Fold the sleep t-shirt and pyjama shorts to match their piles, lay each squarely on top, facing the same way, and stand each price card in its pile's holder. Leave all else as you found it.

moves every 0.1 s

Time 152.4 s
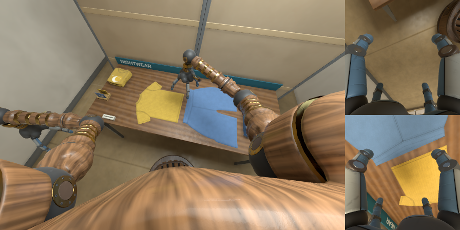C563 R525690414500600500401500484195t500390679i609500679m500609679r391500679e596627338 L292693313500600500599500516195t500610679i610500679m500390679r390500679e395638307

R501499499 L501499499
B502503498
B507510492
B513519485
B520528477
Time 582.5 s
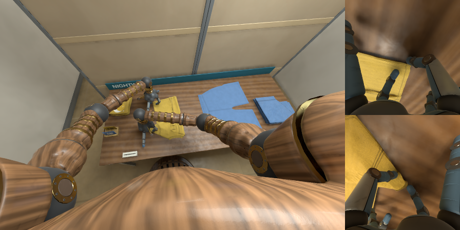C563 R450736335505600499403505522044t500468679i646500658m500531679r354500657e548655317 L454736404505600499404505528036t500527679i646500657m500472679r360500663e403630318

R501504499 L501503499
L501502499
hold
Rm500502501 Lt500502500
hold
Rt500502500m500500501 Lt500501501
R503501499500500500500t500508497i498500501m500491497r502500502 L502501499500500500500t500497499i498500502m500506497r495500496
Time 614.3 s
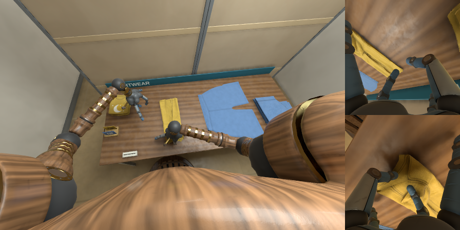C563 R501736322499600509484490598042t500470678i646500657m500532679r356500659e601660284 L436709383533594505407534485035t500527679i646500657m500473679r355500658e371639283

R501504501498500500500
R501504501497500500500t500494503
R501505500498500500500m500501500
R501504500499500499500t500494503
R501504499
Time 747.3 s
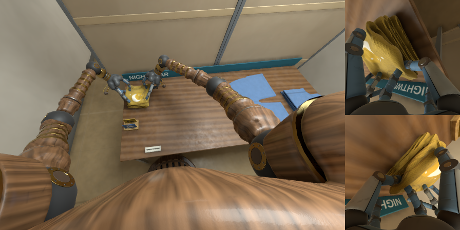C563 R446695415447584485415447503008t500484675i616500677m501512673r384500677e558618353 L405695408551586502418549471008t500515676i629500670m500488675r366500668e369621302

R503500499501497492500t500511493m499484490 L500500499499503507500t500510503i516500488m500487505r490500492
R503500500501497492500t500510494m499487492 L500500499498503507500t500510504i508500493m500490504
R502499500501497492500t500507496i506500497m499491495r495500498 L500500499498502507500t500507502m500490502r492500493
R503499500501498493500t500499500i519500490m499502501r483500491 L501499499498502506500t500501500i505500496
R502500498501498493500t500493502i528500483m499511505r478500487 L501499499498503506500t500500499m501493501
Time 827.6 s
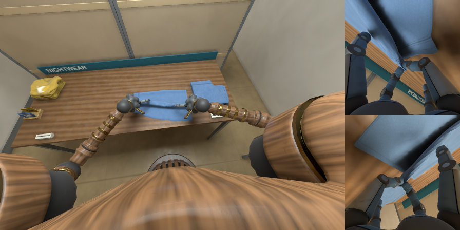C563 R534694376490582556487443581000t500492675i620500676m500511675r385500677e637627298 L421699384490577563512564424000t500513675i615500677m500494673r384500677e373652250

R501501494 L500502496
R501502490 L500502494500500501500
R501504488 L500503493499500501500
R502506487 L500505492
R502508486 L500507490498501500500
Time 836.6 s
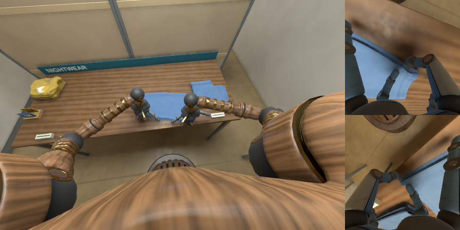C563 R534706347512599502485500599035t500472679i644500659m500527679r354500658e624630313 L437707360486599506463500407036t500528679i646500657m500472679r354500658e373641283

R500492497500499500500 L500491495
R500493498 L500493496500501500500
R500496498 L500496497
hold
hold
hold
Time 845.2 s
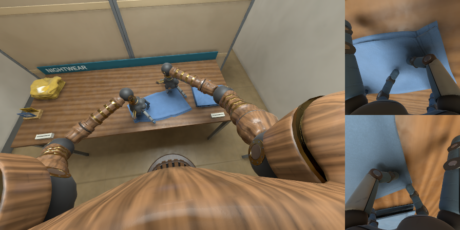C563 R500710425515597518562477575036t500472679i644500659m500527679r354500658e569628346 L440710368515598514427521435036t500528679i646500657m500472679r354500658e366639275

R490503503501495499500 L501501492500495500500
R489502504502494499500 L502502492500494500500
R487502504502494500500t500493504 L502502492500494500500
R486503504502493500500 L502502491499493500500
R485503504502492499500 L503502490499492499500
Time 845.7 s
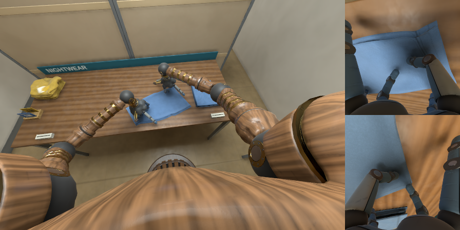C563 R493710428513597521552475582035t500472679i644500659m500527679r354500658e564625348 L440710365513598516435520427036t500528679i646500657m500472679r354500658e367642271

R483503504502492499500t500493503 L504502490500492499500
R482503504502492499500 L504502490500491500500
R482502505502491500500 L505502489500491500500
R480502504502490500500e485494505 L506502489500490500500
R480502503502490500500e484493505 L507502489500490500500t500507502
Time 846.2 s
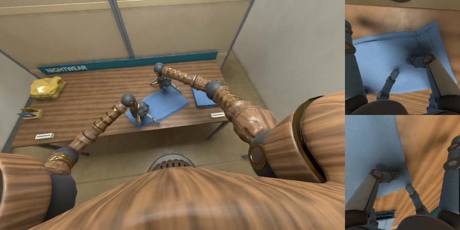C563 R483710431511596525537473589035t500472679i644500659m500527679r354500658e557622351 L442710360511598518448521417036t500527679i646500657m500472679r354500658e370646266

R479503502502490500500e484495503 L508502489500489500500
R479502502503489500500 L509502489500489499500
R478502501503489500500 L509501490500489499500
R478502501502489500500 L510501490500489500500
R479502500502489500500t500493502 L511502490500488500500
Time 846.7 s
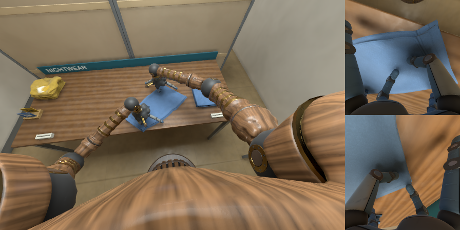C563 R471710432506595530518470594035t500472679i644500659m500527679r354500658e550620352 L446710355507598519466521408037t500529679i646500657m500472679r354500658e375651261

R480502499503489500500 L512502491500488500500t500505503
R480503498503489500500 L513501492500489500500
R480502497502489501500 L514502492500489500500
R481502496502489501500 L514502493500489500500t500505502
R482502496503489500500t500494503e492497501 L514502493500489500500t500505502
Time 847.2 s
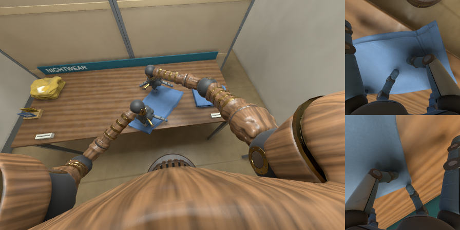C563 R460709432499594533498467594036t500472679i644500659m500527679r354500658e546619352 L452710351503598520486520403036t500528679i646500657m500472679r354500658e384657258

R484502495502490500500 L513502494501490500500
R485502495502491501500t500494503 L513501495501491500500
R486502494502491501500 L513502496500491500500
R487502494502491501500t500495502 L513502496500491500500
R489502494501492501500 L512501496501492500500
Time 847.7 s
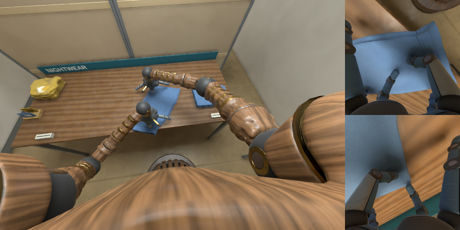C563 R452709430493593536481464591035t500472679i644500659m500527679r354500658e544618353 L458710349499598520504520402036t500528679i646500657m500472679r354500658e392662257

R489502494501493501500 L511501497501493500500
R490502494501494501500 L511502498500494500500
R491502494501494501500 L510502498500494500500
R492502494501494501500 L509501498501494500500
R492502494501495501500t500495503 L509501498501495499500
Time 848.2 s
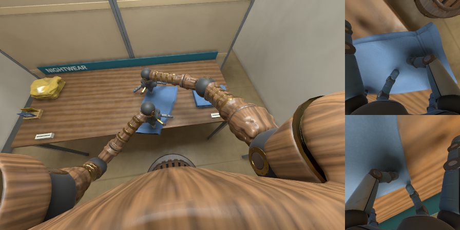C563 R447709428488593536471462588035t500473678i644500659m500527679r354500658e543618352 L462710348496598520515520403036t500528679i646500657m500472679r354500658e399665256

R493502495501496501500 L508502498501495499500
R494502495501496501500 L507502499500495500500t500505502
R495502495501496501500 L507501499500496500500
R495502495501496501500 L507501499501496500500
hold
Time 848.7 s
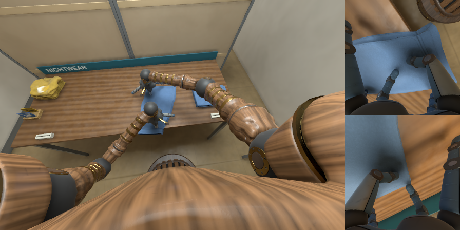C563 R443709426485592536464461585034t500473679i644500659m500527679r354500658e543619352 L465710347495598520523521405036t500528679i646500657m500472679r354500658e404666256

L503502499
L502502499500500500500
Rt500494502
Rt500493502
hold
R499502496500499500500e498498500 L503501498501499500500
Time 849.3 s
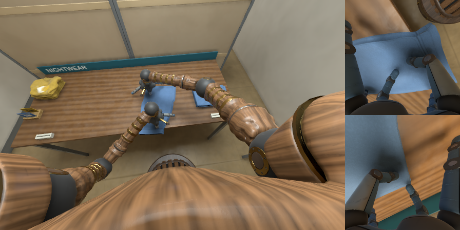C563 R443709426484592536464461585035t500473678i644500659m500527679r354500658e543619352 L466710347495598520524520405036t500527678i646500657m500472679r354500658e404666256

R498501494500498500500e499498501 L504501497501498500500
R497501492501497500500t500493503e500501499 L506501496500497500500
R496502491501496501500e501503498 L507501495500496500500
R496502491501496501500 L508502495500495500500t500505503
R496501492500496501500 L508501497500496500500
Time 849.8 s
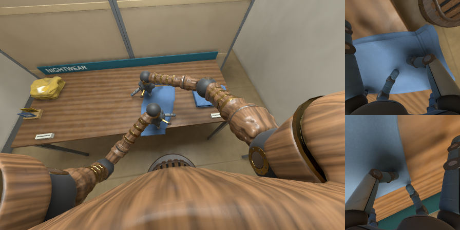C563 R441709422482591536459459582035t500473678i644500659m500527679r354500658e545619352 L468710346494598519530520407035t500527678i646500657m500472679r354500658e407668255

R496502494500496500500t500494503 L506501499501497500500
R497502497t500494503 L504502500501497500500
Lt500505502
hold
hold
hold
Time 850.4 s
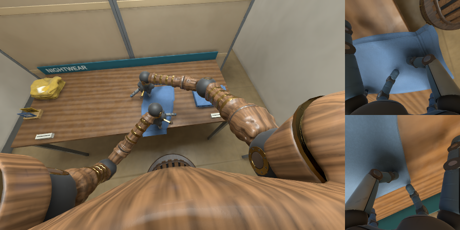C563 R440709421481592536456460580035t500472679i644500659m500527679r354500658e544619352 L470710346493598519533521408036t500527679i646500657m500472679r354500658e410668255

R500500498t500495503 L502496499
R500497498 L502490499
R501494499 L501485499t500503501
R501492499 L500483499t500498499
R501491499 L500483499t500496498
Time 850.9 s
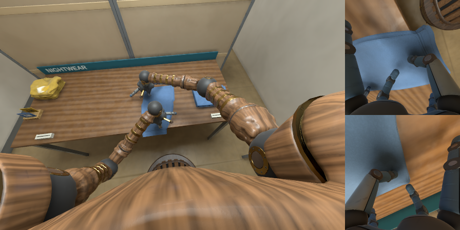C563 R440707421481591536456460580039t500468681i644500659m500527679r354500658e545619352 L470704345493598520533521408040t500532681i646500657m500472679r354500658e412669255

R501490499t500502499 L500484499500501500500
R501490499t500504498 L498486499500504499500
R500491499t500504498 L494488499500506499500
R500492499 L487488499500507498500
R500492499t500501499 L480488499501508498500
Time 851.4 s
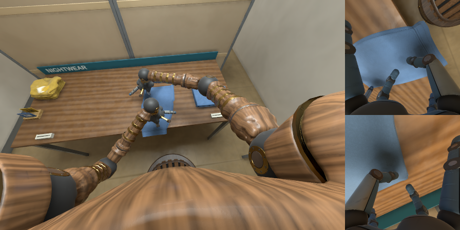C563 R440702421481591536456459580036t500472679i644500659m500527679r354500658e546617353 L467697345497598520526520406037t500528679i646500657m500472679r354500658e408668256

R500492499 L473488498501509498500
R501492499e501495503 L465488498500509497500t500501500m500499500
R506493498501501500500e506496503 L457488499500510497500
R511493496502502500500 L452488500500511497500m500498500
R515494495502503499500 L449489499500512497500m500499500
